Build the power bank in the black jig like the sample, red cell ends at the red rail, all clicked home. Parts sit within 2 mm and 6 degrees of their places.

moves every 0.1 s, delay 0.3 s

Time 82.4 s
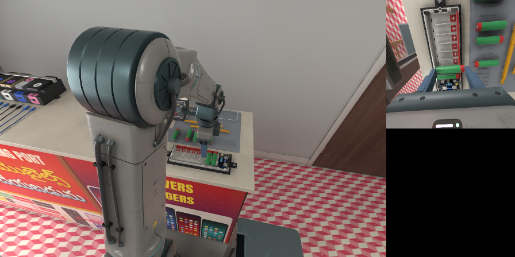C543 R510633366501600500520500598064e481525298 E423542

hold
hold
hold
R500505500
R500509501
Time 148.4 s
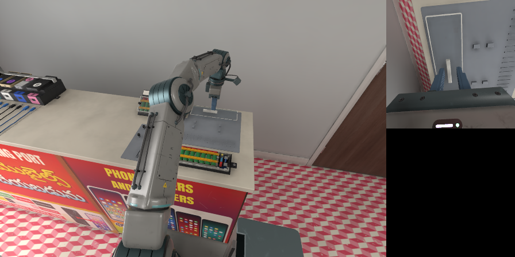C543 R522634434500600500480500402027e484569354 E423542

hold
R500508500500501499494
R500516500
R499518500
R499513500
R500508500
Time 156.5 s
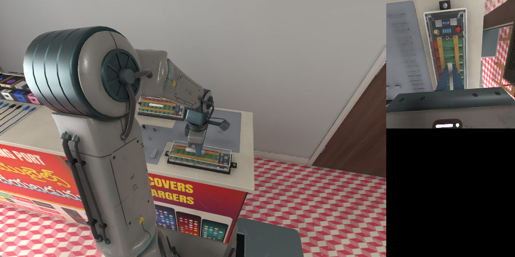C543 R504635364505600500479501402009e469525301 E423542

R500503500
R500504500
R500504500
R500503500
hold
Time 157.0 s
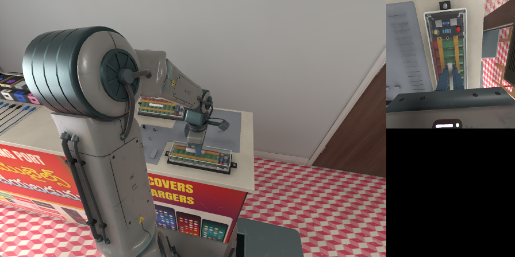C543 R504636364506600500479501402009e468526301 E423542

hold
hold
R500503500
R500506500
R500508500
R500509500
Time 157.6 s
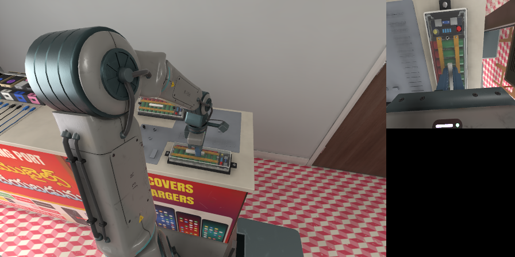C543 R504637364506600500480501402009e468526302 E423542

R500510500
hold
hold
R500505500
R500501500
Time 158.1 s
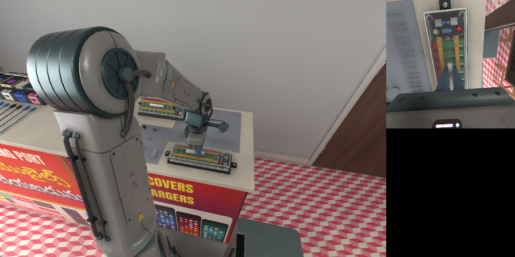C543 R504638365506600500479501402009e468526303 E423542

R500500500
R500499500500500500510
R500499500500500500507
hold
hold
R500500500
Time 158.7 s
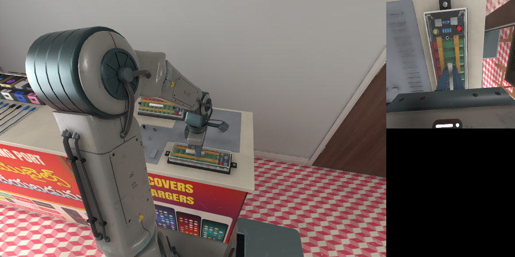C543 R504638364506600500479501402009e468526302 E423542

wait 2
R498491501
R494482503
R478481510
R461486518499500501511
R446493526
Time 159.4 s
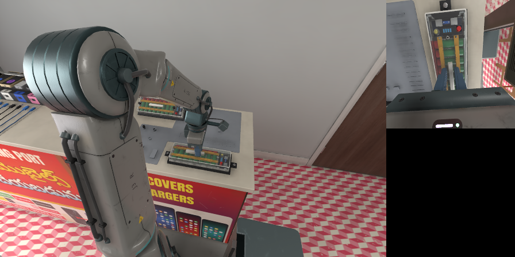C543 R504635365506600500479501402016e468526301 E423542

R441498528500500502500
R439500528
R438500529500500502500
R437501529500500502500
R439501529500500502500e478512518
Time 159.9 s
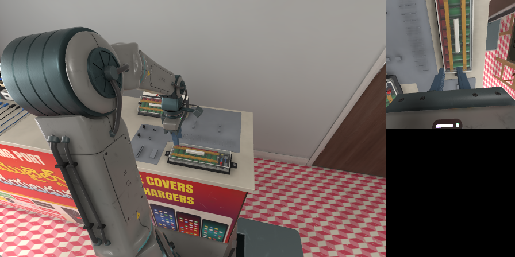C543 R480630375504600500479501402027e463526301 E423542

R444501526500500502500
R451502524500500502500
R460506519501500502500
R469510514
R483511508
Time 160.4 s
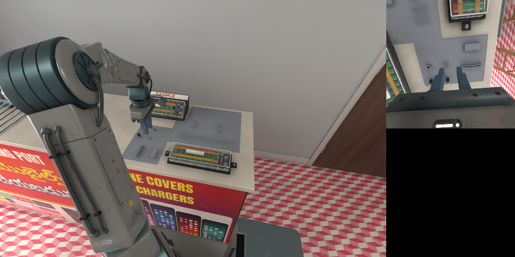C543 R450631390502600499479500402027e450532310 E423542

R493510504
R499507501
R500504500
hold
hold
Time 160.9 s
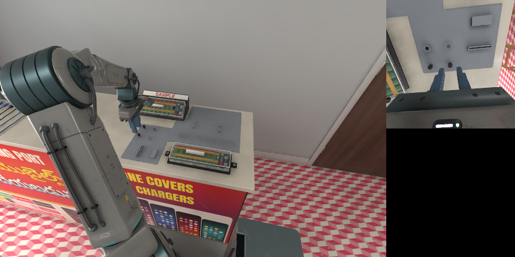C543 R438635395501600500479500402027e443537316 E423542

hold
R501508500500500501493
R501516500
R501517500
R500513500
R500507500
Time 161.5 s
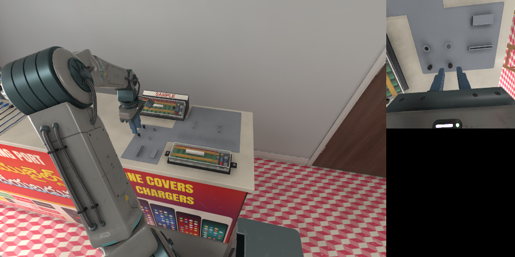C543 R438637395500600500479500402020e443538317 E423542

R500504500
hold
hold
hold
R500500500500500500480
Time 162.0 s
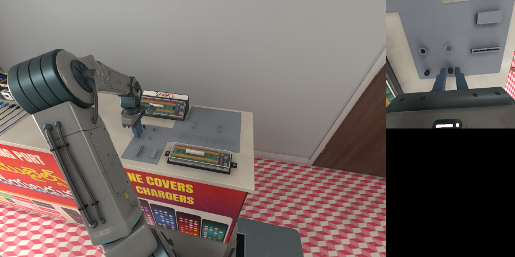C543 R439643395500600500479500402020e442539319 E423542

hold
hold
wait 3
R500491500
R502481499
R509468496
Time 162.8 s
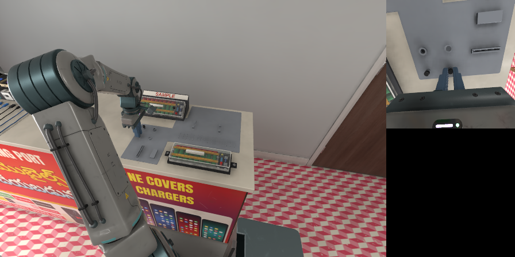C543 R439643395500600500479500402011e442540319 E423542

R519463492
R535469485
R549482479500500499500
R557492476
R558497475
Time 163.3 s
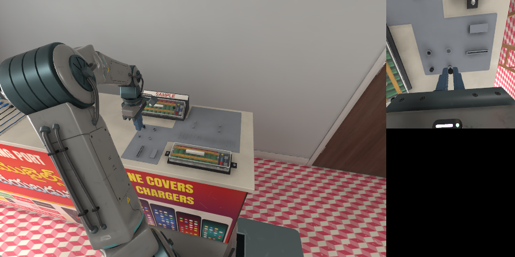C543 R444630393499600501479500402011e446535314 E423542

R559500475
R559500476
R559500475
R558500476
R556500476
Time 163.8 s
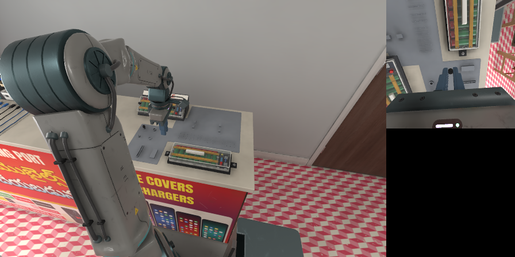C543 R473627381500600500479500402011e459528304 E423542

R554500477
R550500479
R545501481
R538502484501500499500
R533504486
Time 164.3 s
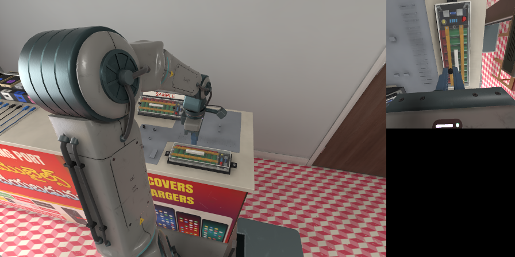C543 R500627370500600500480500402011e469525299 E423542

R525506489
R519509493
R511510496
R505509498
R500506499
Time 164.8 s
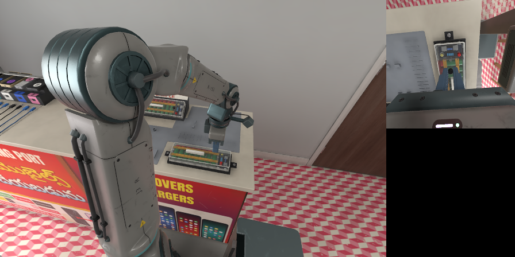C543 R520629361501600501480501402011e473525300 E423542

R499503500
hold
hold
hold
R500505501
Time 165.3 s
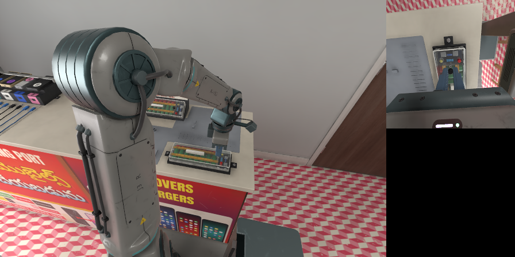C543 R522632361501600501479501402011e474526303 E423542

R500511501
R500514500
R500512500
R500510500
R500510500
R500510500
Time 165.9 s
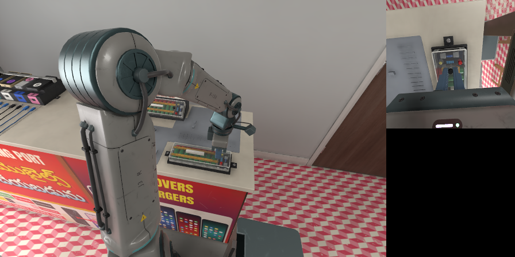C543 R522636361501600501479501402011e474527306 E423542

hold
hold
R500503500
R500500500499500500510
R500499500500500500505
R500499500500500500500
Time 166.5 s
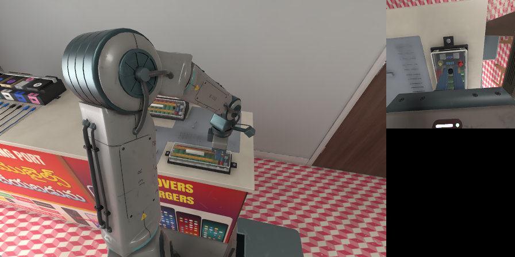C543 R522638361501600501479501402011e474528307 E423542

hold
hold
hold
R499491501
R496483503
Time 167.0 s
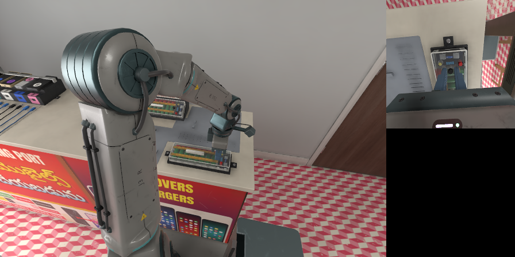C543 R522637361501600501479501402016e473528307 E423542

R482480511
R466484520
R453491528
R447496532500500500511
R444499533e484504511
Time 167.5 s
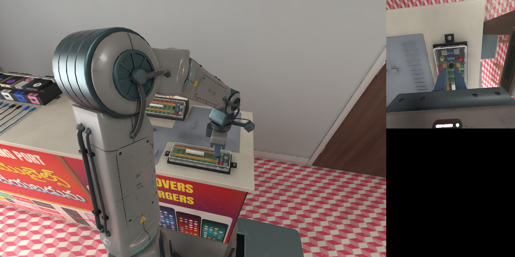C543 R519632363501600501479501402016e472526304 E423542

R444500534499500501500e483506514
R444501534
R444501534
R443500533
R444500533
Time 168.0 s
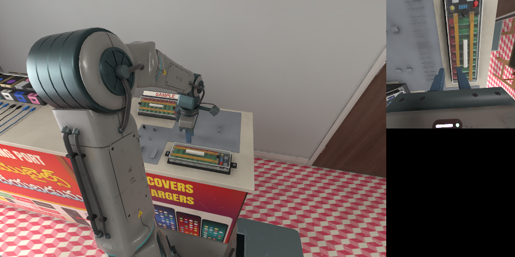C543 R495630376501600501479501402027e464528306 E423542

R445500533
R446500533
R450501530
R456504526
R466509520
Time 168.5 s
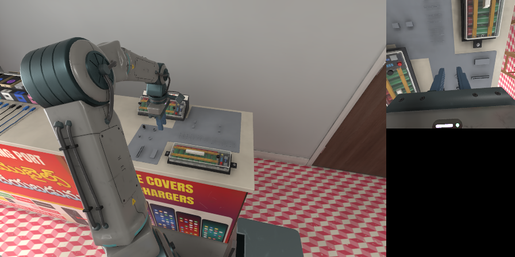C543 R466630394500600500479500402027e452534316 E423542

R476512515
R487513508
R496511503
R500507500
hold
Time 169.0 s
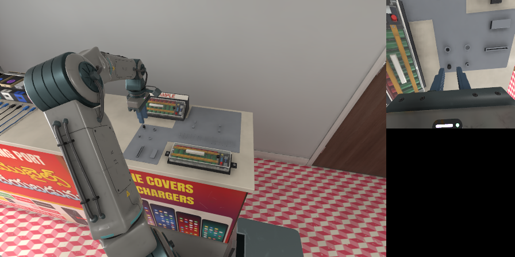C543 R443633407500600500479500402027e442543325 E423542

R500501500
hold
hold
hold
R500508500500500500493
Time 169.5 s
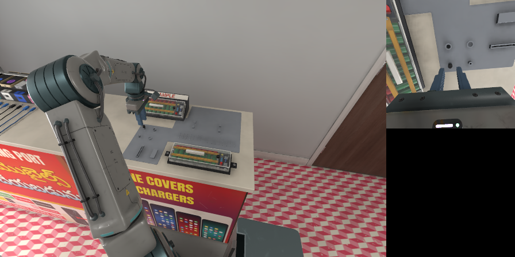C543 R441636408500600500479500402027e441545326 E423542

R500515501
R500518501
R500513500
R500508499
hold
hold
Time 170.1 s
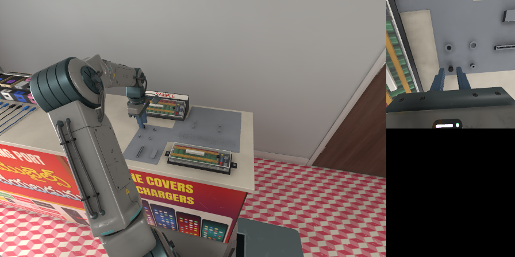C543 R441642408500600500479500402023e440546328 E423542

hold
R500500500
hold
R500500500500500500480
hold
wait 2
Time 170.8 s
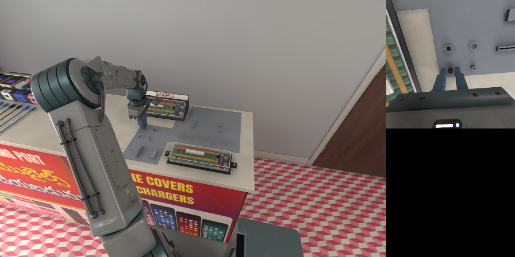C543 R441643408500600500479500402020e440547328 E423542

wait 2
R501491500
R502481499
R508470491
R516465482
R529472469
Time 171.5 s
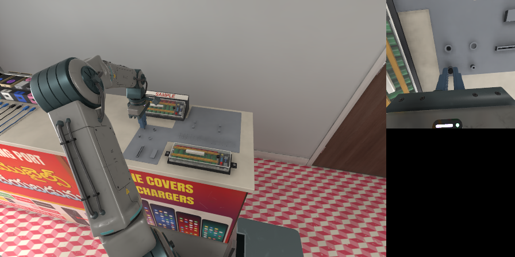C543 R442641408500600500479500402011e440547328 E423542

R539485459499500500500
R543495455
R541499456
R538500459
R534501463
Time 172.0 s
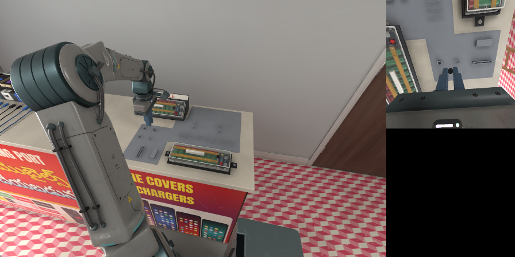C543 R455629395500600500479500402011e448536316 E423542

R529501469500500499500
R525502474
R520504479
R516506484
R510507490
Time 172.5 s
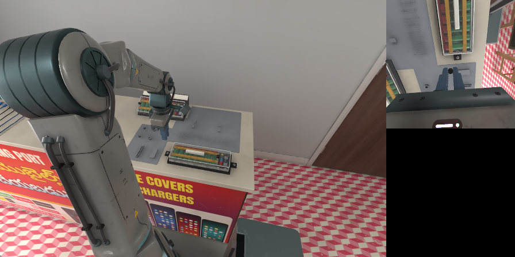C543 R471629377500600500479500402011e460527301 E423542

R504507495
R501506499
R500504500
hold
hold
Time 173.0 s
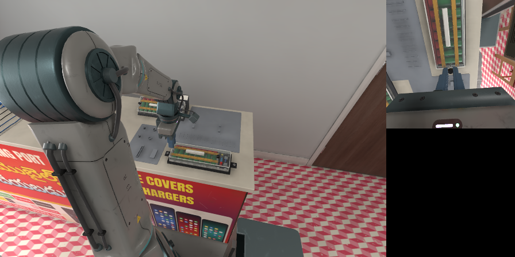C543 R479632370500600500479500402011e463525297 E423542

hold
R500505501
R500511501
R500513500
R500512500
R500510500
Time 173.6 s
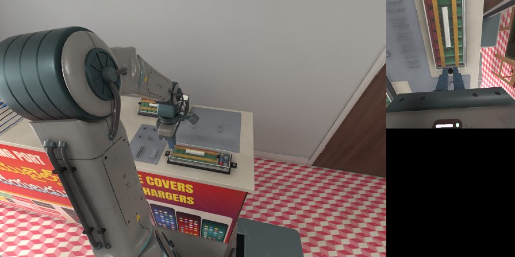C543 R479634370500600500480500402011e463525299 E423542

R500510500
R500507500
hold
hold
R500503500
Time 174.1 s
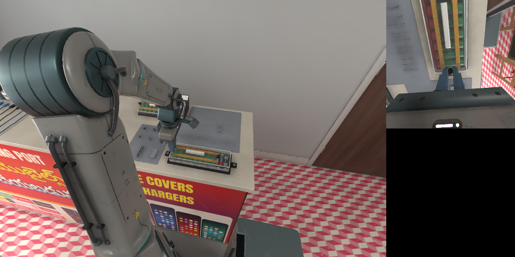C543 R479638370500600500480500402011e461526302 E423542

R500500500499500500510
R500500500499500500505
hold
R500499500
hold
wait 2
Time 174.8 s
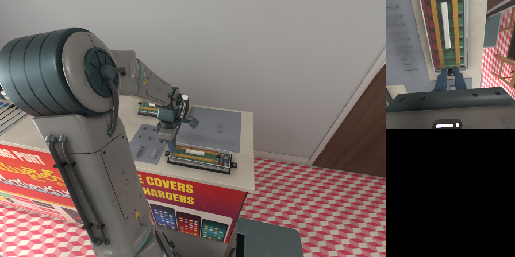C543 R479638370501600500480500402016e461527302 E423542

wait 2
R500490500
R500479500500500500540
R500465500500500500540
R500457499500500500530
R500457500
R501464499
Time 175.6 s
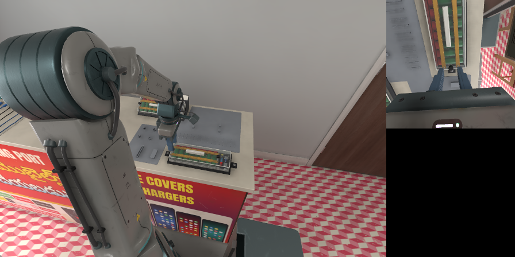C543 R479634370501600500480500402030e463526299 E423542

R500476500
R500485500
R500492500
R500496500
hold
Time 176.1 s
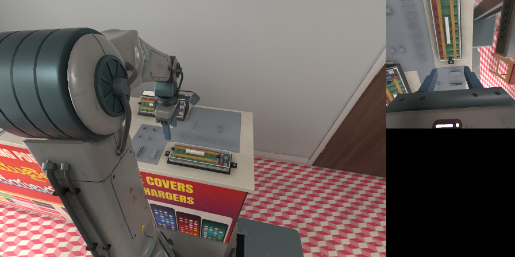C543 R479614370500600500479500402060e469523289 E423542

hold
hold
hold
hold
hold
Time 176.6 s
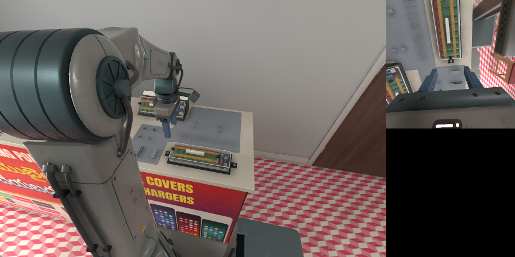C543 R479613370500600500479500402060e469523288 E423542

hold
hold
hold
hold
hold
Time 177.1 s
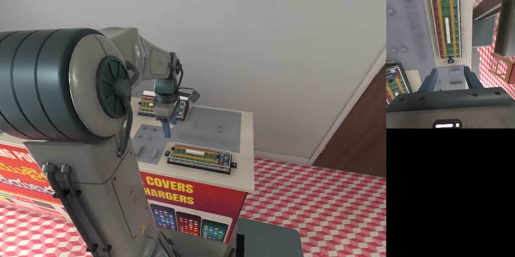C543 R479613370500600500479500402060e469523288 E423542

done
